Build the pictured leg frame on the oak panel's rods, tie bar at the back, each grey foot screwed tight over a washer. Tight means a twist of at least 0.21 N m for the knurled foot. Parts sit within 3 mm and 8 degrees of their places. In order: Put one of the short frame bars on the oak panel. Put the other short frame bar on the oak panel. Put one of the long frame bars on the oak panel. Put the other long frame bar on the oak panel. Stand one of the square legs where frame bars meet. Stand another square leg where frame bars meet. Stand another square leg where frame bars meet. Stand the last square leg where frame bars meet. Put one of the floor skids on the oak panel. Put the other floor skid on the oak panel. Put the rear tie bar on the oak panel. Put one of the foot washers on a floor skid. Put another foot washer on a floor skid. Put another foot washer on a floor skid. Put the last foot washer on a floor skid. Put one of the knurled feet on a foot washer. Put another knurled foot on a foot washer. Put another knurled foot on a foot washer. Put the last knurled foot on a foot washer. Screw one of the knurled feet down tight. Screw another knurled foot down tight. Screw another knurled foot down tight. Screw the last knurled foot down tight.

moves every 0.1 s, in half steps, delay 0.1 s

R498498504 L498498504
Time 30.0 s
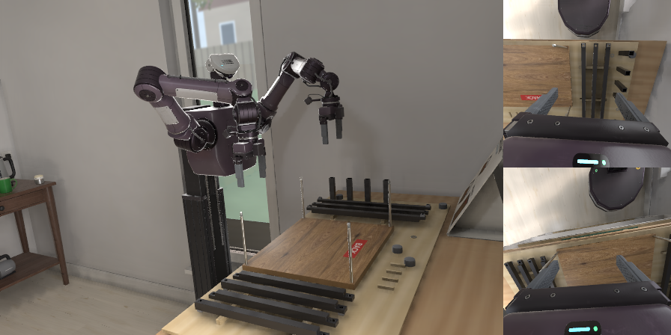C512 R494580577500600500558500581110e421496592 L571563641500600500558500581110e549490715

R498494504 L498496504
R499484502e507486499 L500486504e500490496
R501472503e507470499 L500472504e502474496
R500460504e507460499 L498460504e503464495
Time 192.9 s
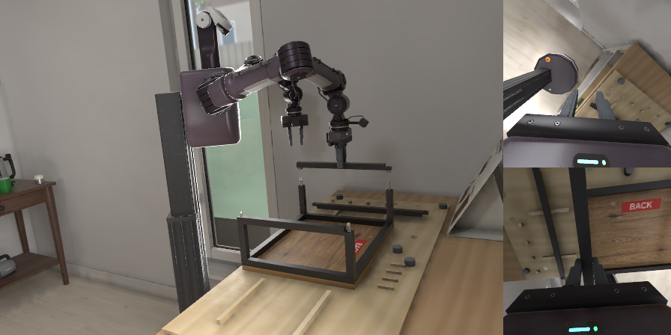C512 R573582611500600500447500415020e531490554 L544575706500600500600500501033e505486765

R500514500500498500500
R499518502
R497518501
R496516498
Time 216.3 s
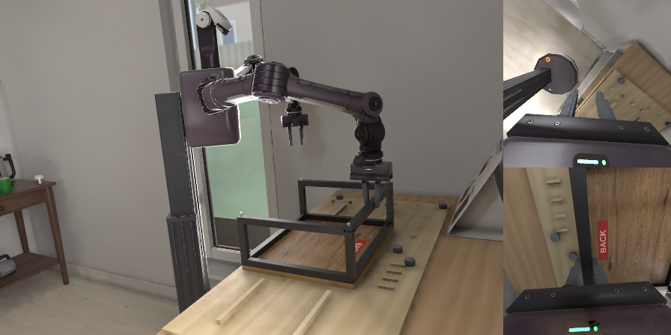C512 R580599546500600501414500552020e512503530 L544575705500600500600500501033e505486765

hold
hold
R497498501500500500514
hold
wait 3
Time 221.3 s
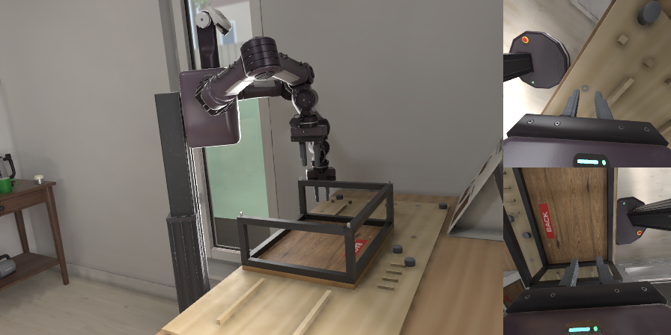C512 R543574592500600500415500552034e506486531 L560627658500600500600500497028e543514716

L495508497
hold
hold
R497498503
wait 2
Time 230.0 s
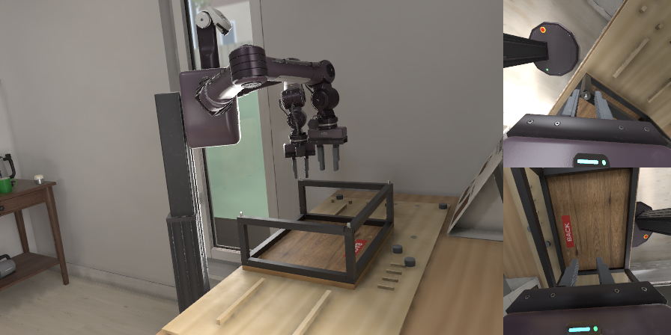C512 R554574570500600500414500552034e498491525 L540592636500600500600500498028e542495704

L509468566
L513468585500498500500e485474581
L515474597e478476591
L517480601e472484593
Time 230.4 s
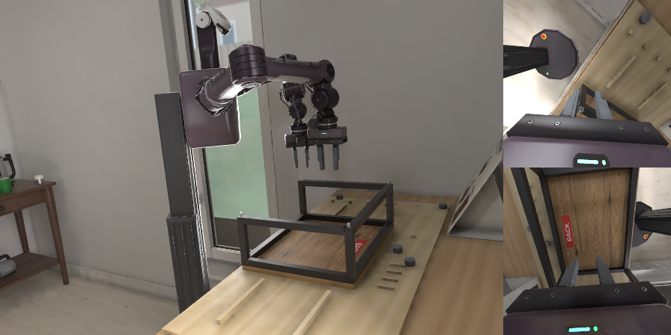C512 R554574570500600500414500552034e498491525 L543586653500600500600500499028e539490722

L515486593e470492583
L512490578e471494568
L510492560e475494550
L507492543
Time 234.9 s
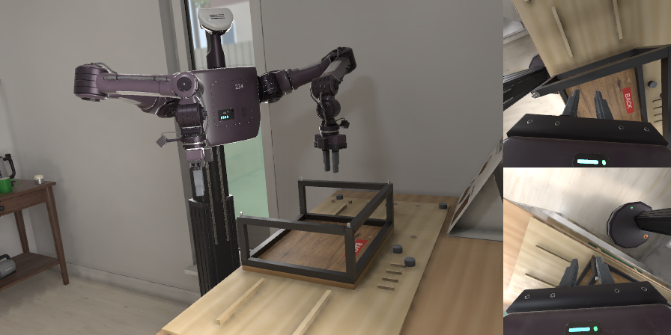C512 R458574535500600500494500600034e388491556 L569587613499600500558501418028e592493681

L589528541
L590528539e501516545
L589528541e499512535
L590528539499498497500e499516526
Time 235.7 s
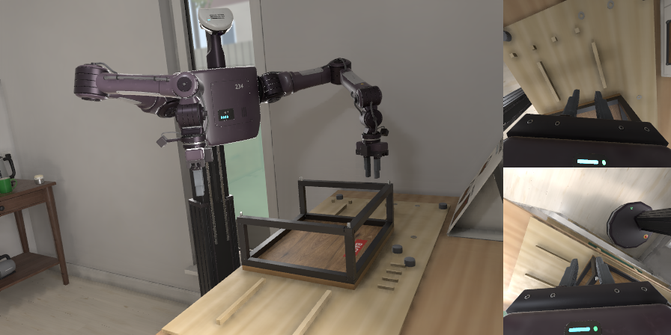C512 R458574535500600500494500600034e388491555 L609600630500600500558500419028e592502697

L587528540e503520493
L588528538e505520485
L587530536501498498500e507522479
L584534539
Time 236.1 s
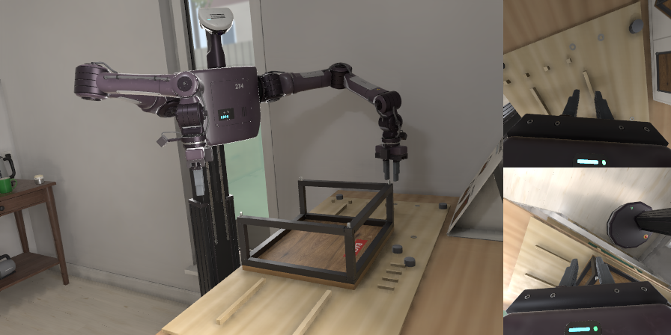C512 R458574535500600500494500600034e388491555 L629607639499600500559500419028e593507695

L576536535
L568540529
L554546525
L542548519
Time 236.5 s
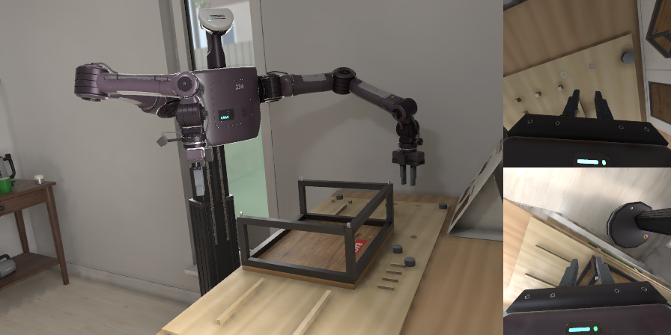C512 R458574535500600500494500600034e388491556 L646616646499600500559501419028e594513686

L529544513
L517538510
L506530505
L501522503
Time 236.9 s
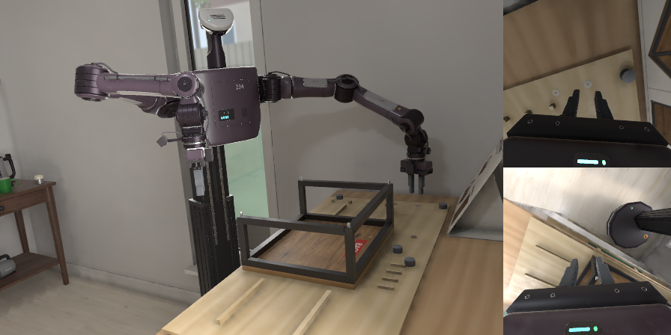C512 R458574535500600500494500600034e388491556 L652626649500600500559501419028e593520679

L499510502498498499500
hold
hold
hold
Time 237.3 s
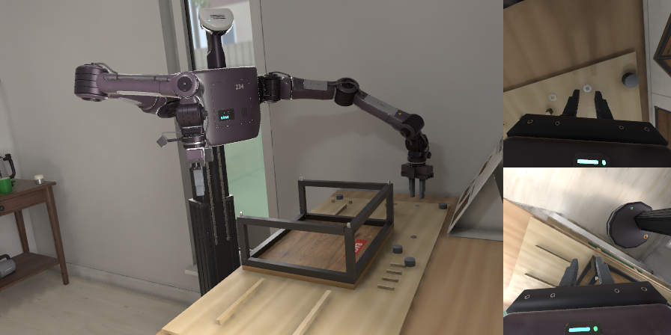C512 R458574535500600500494500600034e388491556 L653629649500600500560500420028e593521678

L497498501
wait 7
L494496499
hold
hold
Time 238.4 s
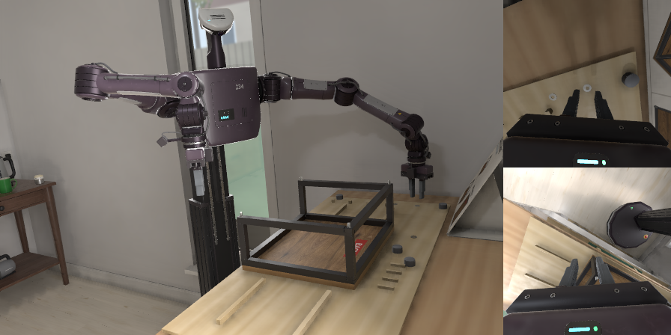C512 R458574535500600500494500600034e388491556 L652628648500600500560500420028e593521678

hold
L496508500
L494518499
L496524498500502500500
L496526500
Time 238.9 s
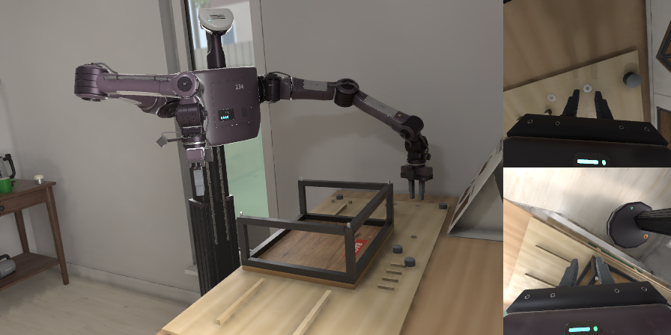C512 R458574535500600500494500600034e388491556 L652631648500600500559500420028e592523676

L496524500
L497518501501500498500
L497512501
L497506501
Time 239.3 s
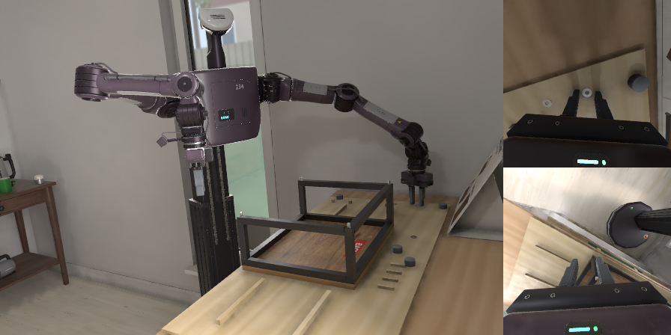C512 R458574535500600500494500600034e388491556 L652637648500600500559500419028e591527673

hold
hold
hold
L495502502500500500497
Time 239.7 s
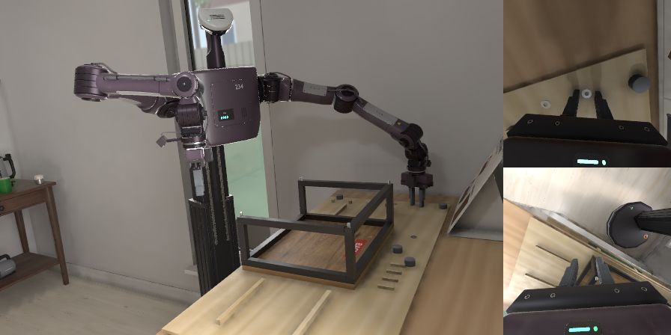C512 R458574535500600500494500600034e388491556 L652637648500600500559500419028e591527673

hold
hold
L497502503500500500496
L497502503500500500497
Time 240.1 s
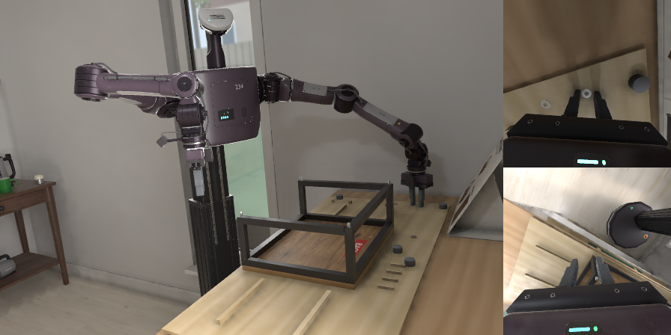C512 R458574535500600500494500600034e388491555 L652637648500600500559500419024e591527673

hold
L497502501500500500497
hold
L497502503500500500497
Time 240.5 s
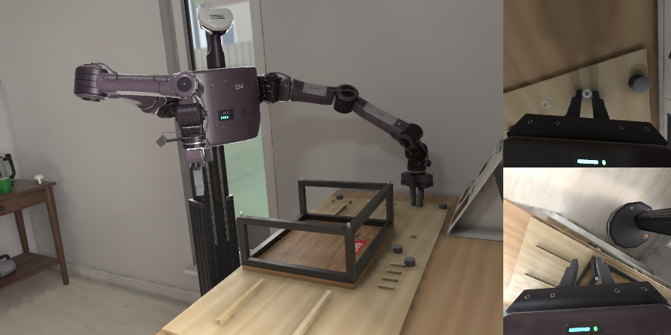C512 R458574535500600500494500600034e388491555 L652637648500600500559500419019e591527673

hold
hold
hold
L492488498
L488472492
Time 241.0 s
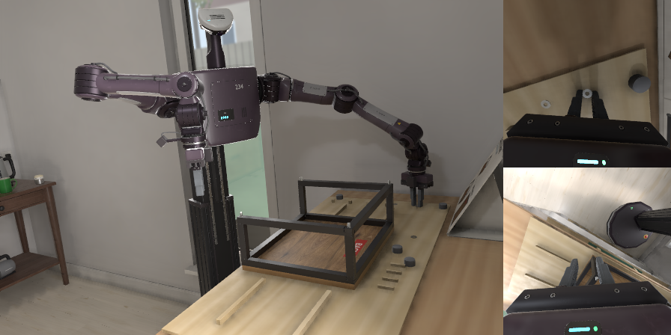C512 R458574535500600500494500600034e388491556 L651636647500600500559500419017e592526674

L483458484
L474450475
L464442459
L455436449
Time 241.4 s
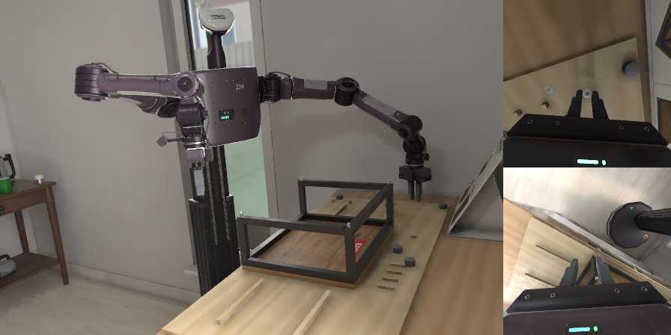C512 R458574535500600500494500600034e388491556 L647626641500600500559500419017e593518680

L450438442
L446444435
L446448435
L446446435
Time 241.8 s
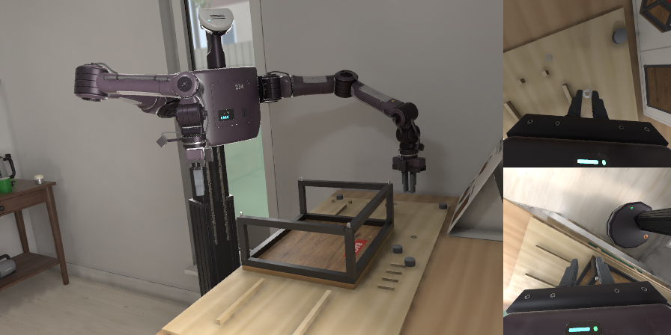C512 R458574535500600500494500600034e388491556 L636614627500600500559500419017e594512681

L446446435
L444446435
L444446435
L446448435
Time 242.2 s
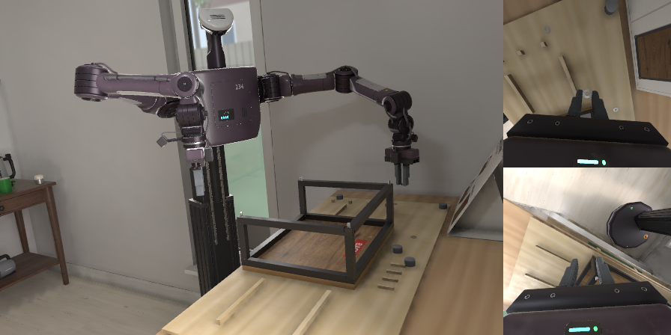C512 R458574535500600500494500600034e388491556 L624602613500600500559500419017e593508676

L447448434e492468450
L446450435e488462444
L451458440e486466445
L454472448e484474444
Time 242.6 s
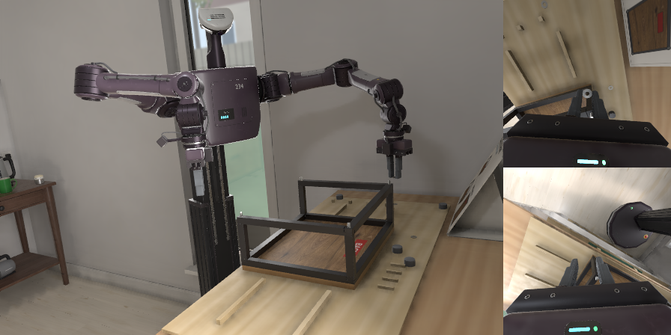C512 R458574535500600500494500600034e388491556 L613591598500600500559500419017e591501666

L462484458e486486454
L472494470
L484504482
L493510492
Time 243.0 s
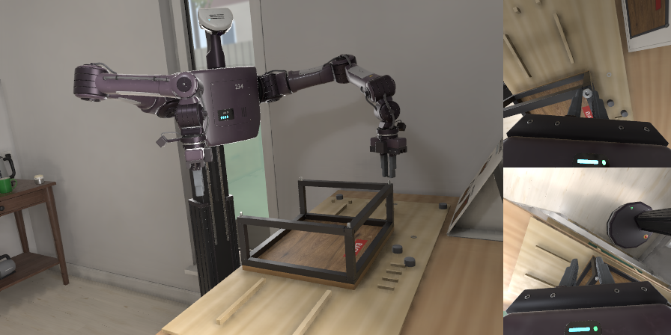C512 R458574535500600500494500600034e388491556 L607590590500600500559500419017e589499659

L496508500
hold
L499500502
hold
hold
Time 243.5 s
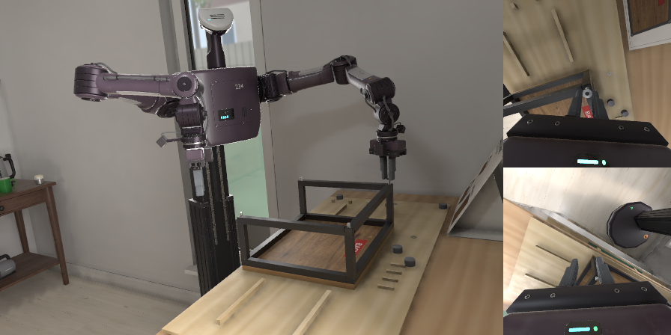C512 R458574535500600500494500600034e388491556 L606591590500600500559500419017e589500659

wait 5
L500498504
hold
hold
hold
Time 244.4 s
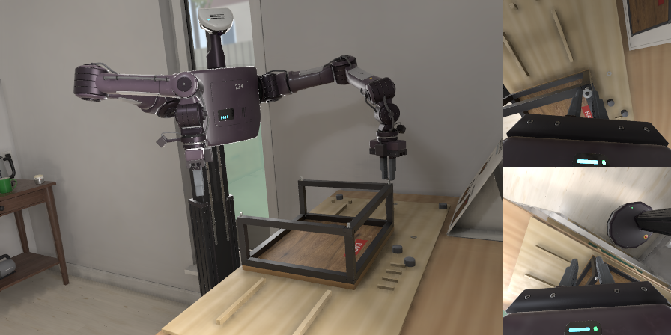C512 R458574535500600500494500600034e388491556 L606591590500600500559500419017e589500659

L500500504
L502500505
L500504504
L498506504
L498506504
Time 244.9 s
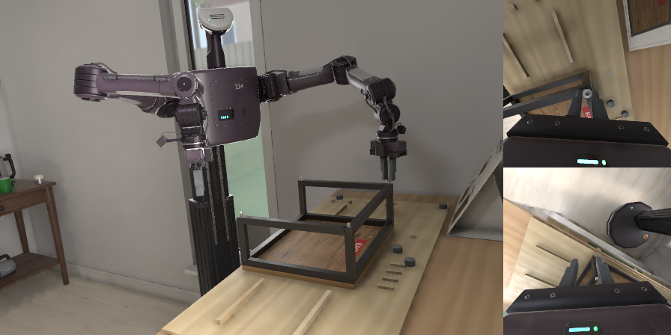C512 R458574535500600500494500600034e388491556 L607592590500600500559500419017e589500659

L498506504
L498504504
hold
hold
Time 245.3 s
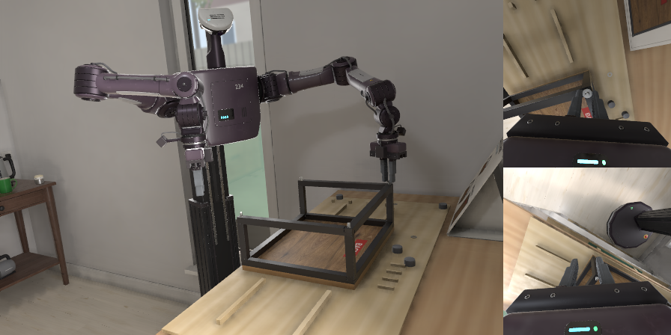C512 R458574535500600500494500600034e388491556 L607593590500600500559500419017e589501659

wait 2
L499504502
L499508502
L498510504
L498508504
hold
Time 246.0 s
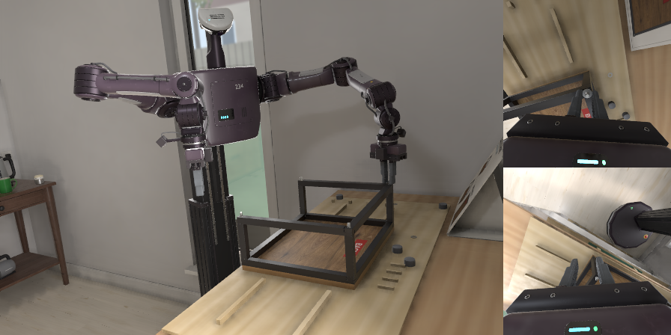C512 R458574535500600500494500600034e388491556 L607595590500600500559500419017e589502659

hold
L501500503500500500511
hold
hold
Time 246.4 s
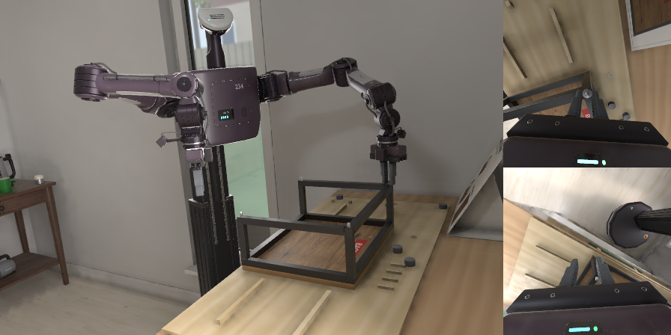C512 R458574535500600500494500600034e388491556 L607595590500600500559500419017e589502659

hold
hold
hold
L498498504
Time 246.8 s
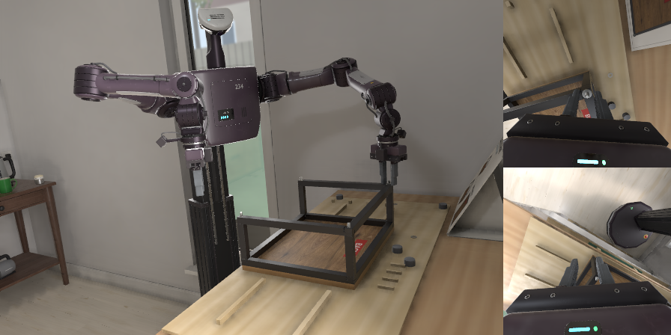C512 R458574535500600500494500600034e388491556 L607595590500600500559500419028e589502659

L500486509
L502474514
L509474528
L516484547
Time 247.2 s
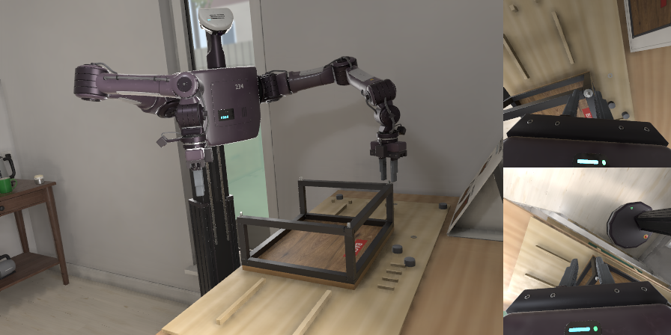C512 R458574535500600500493500600034e388491556 L608592593500600500559500419028e590500662

L524494566
L531504580
L534518588e508504563
L535530591e506508564
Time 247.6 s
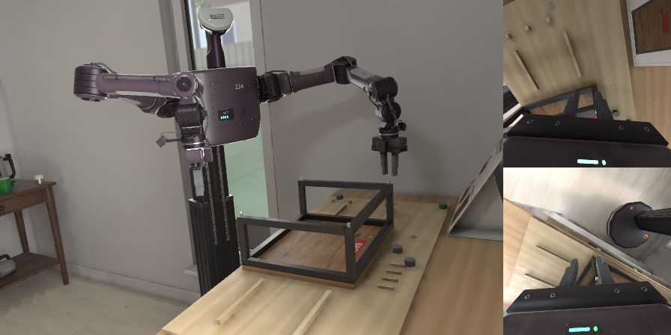C512 R458574535500600500494500600034e388491556 L614593610500600500559500419028e593500677

L532538592e503514565
L532538592
L534538593
L534538593
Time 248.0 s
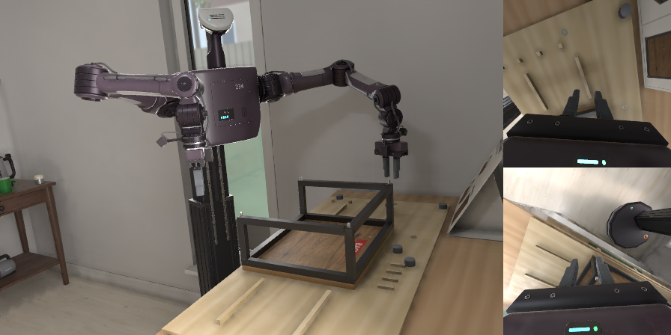C512 R458574535500600500494500600034e388491556 L622601630500600500559500419028e593504692

L534538593
L533538590
L530542582
Re505496498 L524548573e493524525
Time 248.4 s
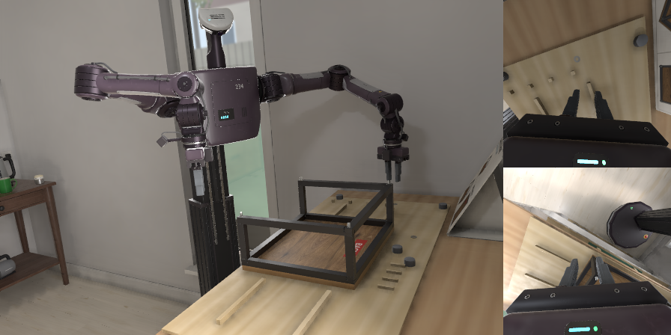C512 R458574535500600500494500600034e388491555 L630611649500600500559500419028e591508703

L520552558e495526511
L517554545
L509548528
L502542514
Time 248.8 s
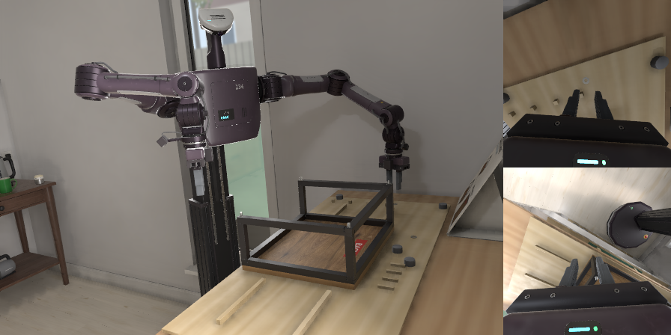C512 R458574535500600500494500600034e388491556 L634623659500600500559500419028e590513704

L499532506
L498524504
L497512501
hold
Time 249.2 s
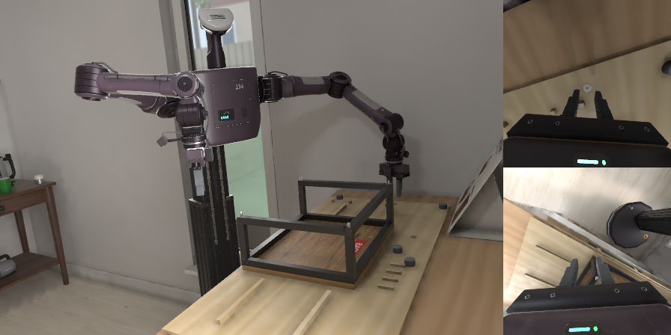C512 R458574535500600500494500600034e388491556 L634629660500600500559500419028e591514702

hold
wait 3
L496496498
hold
hold
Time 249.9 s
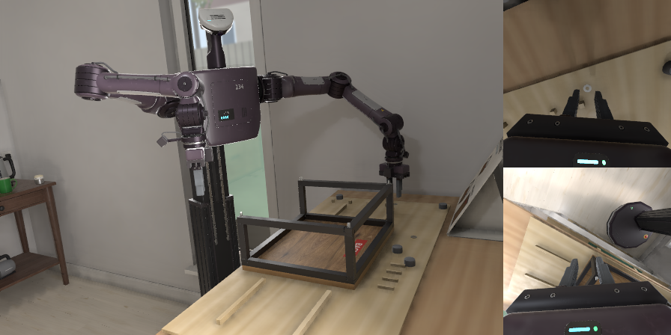C512 R458574535500600500494500600034e388491556 L634628660500600500559500419028e591514702

hold
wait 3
L497510501
L497520501
L497524501500498500500
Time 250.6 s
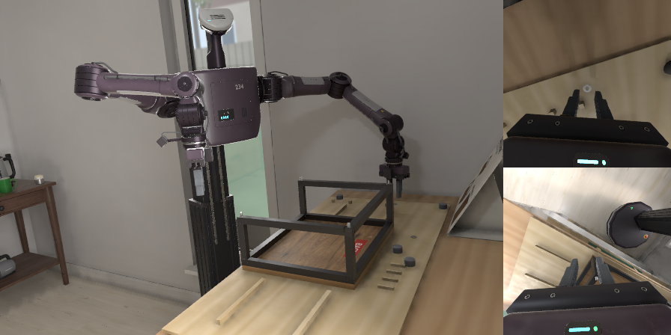C512 R458574535500600500494500600034e388491556 L634631660500600500559500419028e591515701

L497524501
L497524501
L497520501
L497512501
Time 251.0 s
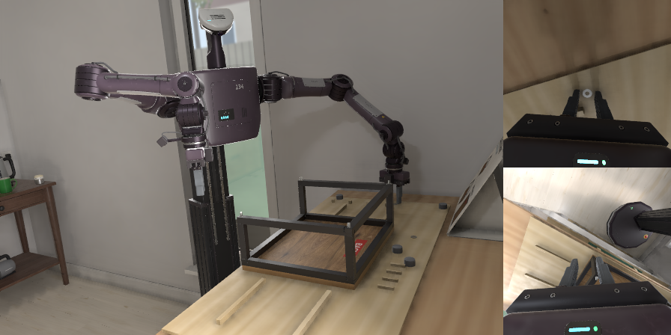C512 R458574535500600500494500600034e388491556 L634636660500600500560500420028e592518698

L499506502
hold
hold
hold
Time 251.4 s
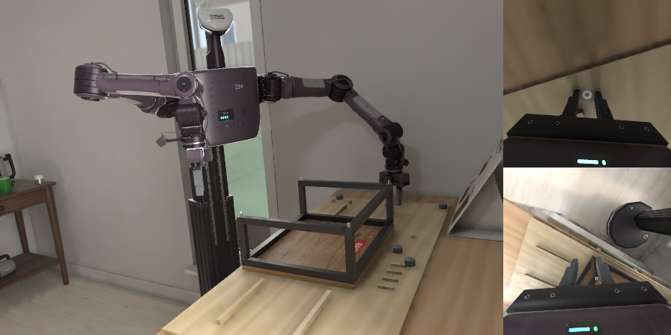C512 R458574535500600500494500600034e388491556 L634637660500600500560500420028e592518698

L497502501500500500497
hold
hold
hold
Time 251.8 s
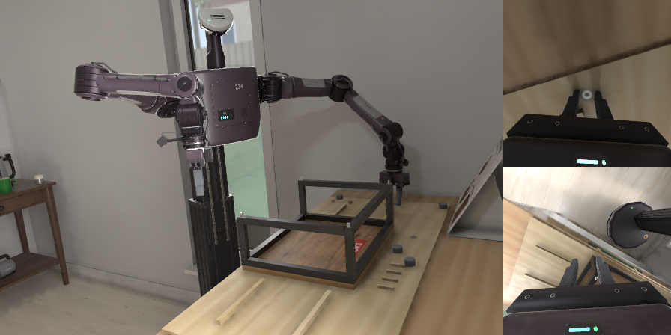C512 R458574535500600500494500600034e389491555 L634637660500600500560500420025e592518698

L499502502500500500497
hold
L499502502500500500497
hold
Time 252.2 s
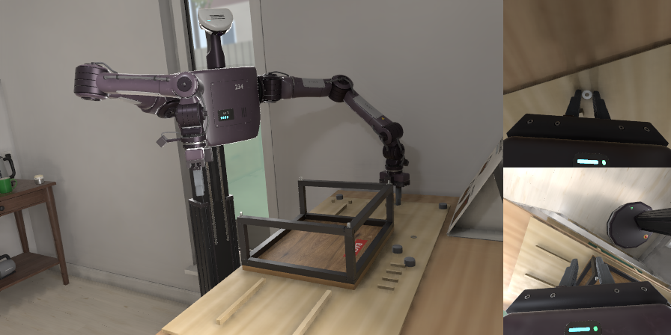C512 R458574535500600500494500600034e389491556 L634637660500600500560500420019e592518698

L497502503500500500497
hold
hold
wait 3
L497486503
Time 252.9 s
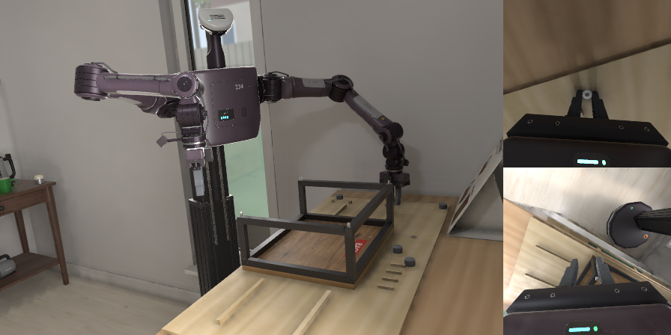C512 R458574535500600500494500600034e388491556 L634637660500600500560500420017e592518698

L493468501
L488448497
L480434491
L466424484
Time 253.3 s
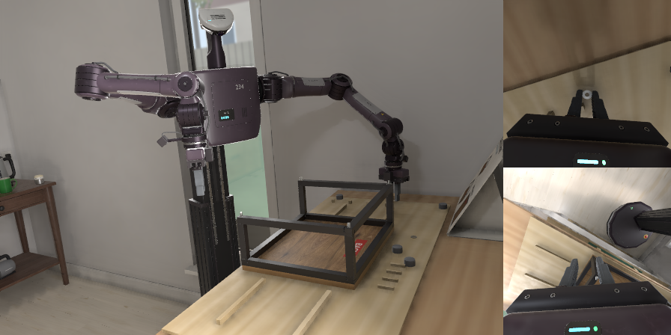C512 R458574535500600500493500600034e388491556 L633629659500600500560500420017e590514704

L453418478
L438424471
L428436465
L419450460
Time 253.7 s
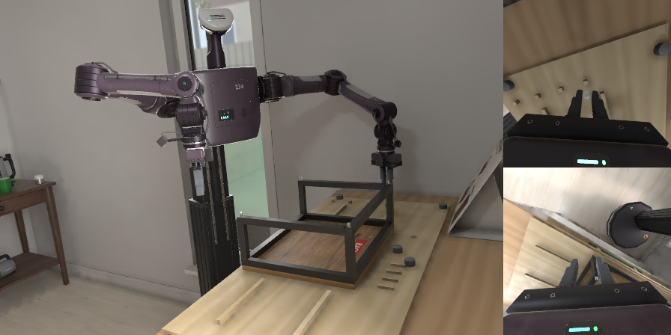C512 R458574535500600500494500600034e388491556 L622612654500600500560500420017e587511712

L412458457
L407464457e505490489
L408466455e509488480
L406468455e512488470
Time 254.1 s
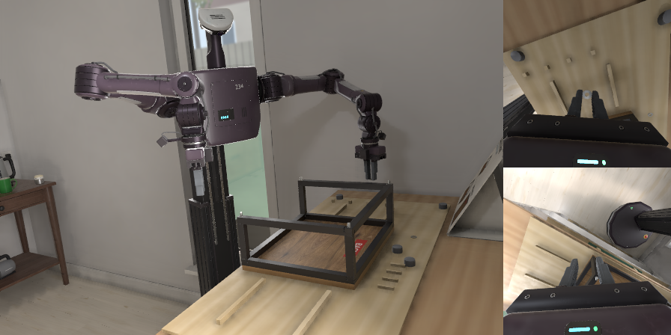C512 R458574535500600500493500600034e389490555 L603603644500600500560500420017e588510712

L406468456e513490462
L408468455e516490452
L408468455e517486444
L408468455e517480435
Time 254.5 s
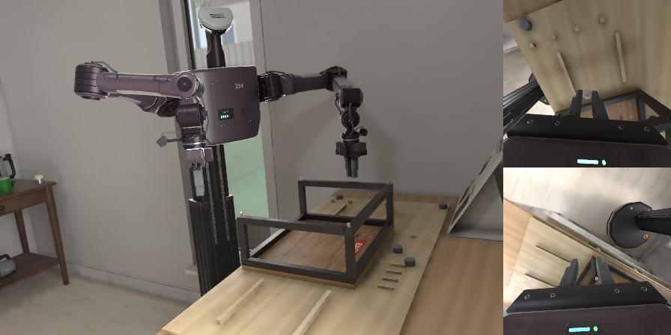C512 R458574535500600500494500600034e389491555 L582597634500600500560500420017e591507702

L407470457e514468423
L407470457e509456414
L411470459500498500500e501442408
L424474465e493446415
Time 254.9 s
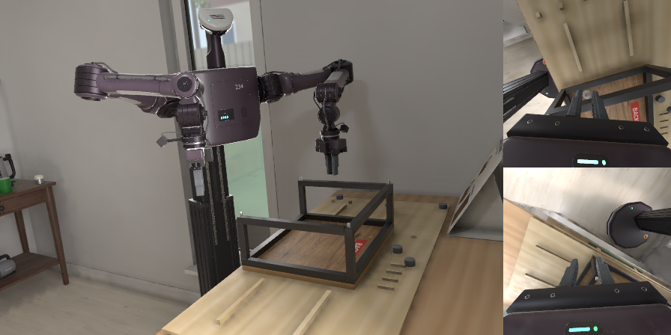C512 R458574535500600500494500600034e389491556 L562590624501600500560500420017e593497684

L437478473e493464435
L454484481
L468488488
L485494495
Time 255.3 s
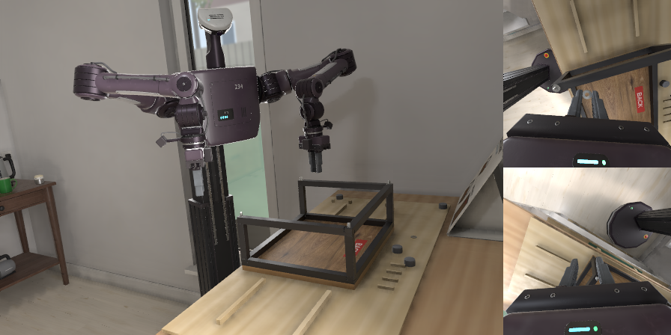C512 R458574535500600500494500600034e388491556 L550586618501600500560500420017e591492673

hold
hold
hold
hold
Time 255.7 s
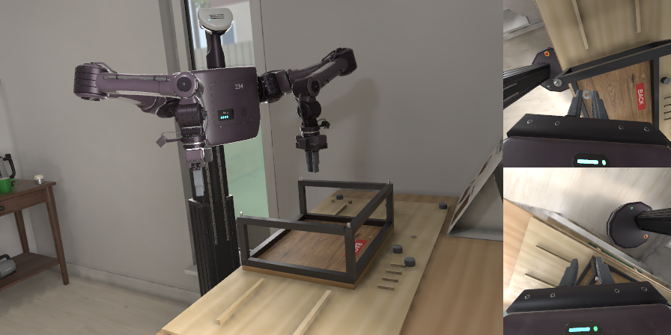C512 R458574535500600500493500600034e388491556 L549585618500600500560500420017e591492672

hold
L501500503
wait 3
B504494495
B510484487
